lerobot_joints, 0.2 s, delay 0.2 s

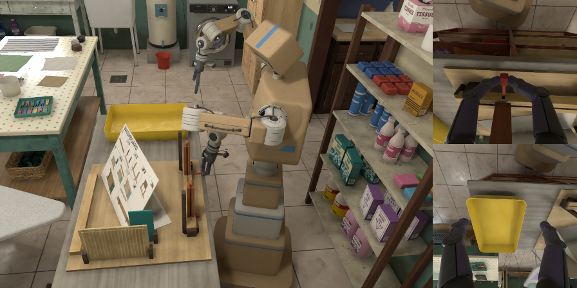R joints 136 40 -124 107 -69 23 50, 422 -300 297, 19 6 -98, -26 97 1, 126, tips 0 -74 146, 0 74 147. L joints 93 2 -120 120 -70 -24 136, 296 122 58, 23 3 -97, -32 95 -5, 8, tips 0 11 145, 0 -13 146. Torso joints 589. Base. Camera 111 1342 1173, 9 -79 -61, -99 -14 4
{"right_j1.pos": 135.7, "right_j2.pos": 39.9, "right_j3.pos": -124.4, "right_j4.pos": 107.4, "right_j5.pos": -68.7, "right_j6.pos": 22.6, "right_j7.pos": 49.6, "right_grip.pos": 100, "right_thumb_x.pos": 0.0, "right_thumb_y.pos": -74.4, "right_thumb_z.pos": 146.1, "right_index_x.pos": 0.0, "right_index_y.pos": 73.7, "right_index_z.pos": 146.7, "left_j1.pos": 92.8, "left_j2.pos": 2.1, "left_j3.pos": -119.7, "left_j4.pos": 120.4, "left_j5.pos": -70.3, "left_j6.pos": -23.8, "left_j7.pos": 136.1, "left_grip.pos": 6, "left_thumb_x.pos": 0.0, "left_thumb_y.pos": 11.1, "left_thumb_z.pos": 145.0, "left_index_x.pos": 0.0, "left_index_y.pos": -13.3, "left_index_z.pos": 146.4, "t1.pos": 588.8, "forward.pos": 0.0, "left.pos": 0.0, "turn_left.pos": 0.0}

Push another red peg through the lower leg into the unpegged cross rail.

{"right_j1.pos": 135.7, "right_j2.pos": 39.8, "right_j3.pos": -124.4, "right_j4.pos": 107.4, "right_j5.pos": -68.7, "right_j6.pos": 22.6, "right_j7.pos": 49.6, "right_grip.pos": 100, "right_thumb_x.pos": 0.0, "right_thumb_y.pos": -74.4, "right_thumb_z.pos": 146.1, "right_index_x.pos": 0.0, "right_index_y.pos": 73.6, "right_index_z.pos": 146.8, "left_j1.pos": 92.8, "left_j2.pos": 3.1, "left_j3.pos": -119.6, "left_j4.pos": 120.2, "left_j5.pos": -69.7, "left_j6.pos": -24.0, "left_j7.pos": 134.6, "left_grip.pos": 0, "left_thumb_x.pos": 0.0, "left_thumb_y.pos": -17.0, "left_thumb_z.pos": 128.8, "left_index_x.pos": 0.0, "left_index_y.pos": 31.6, "left_index_z.pos": 113.4, "t1.pos": 589.5, "forward.pos": 0.2, "left.pos": 0.1, "turn_left.pos": 0.0}
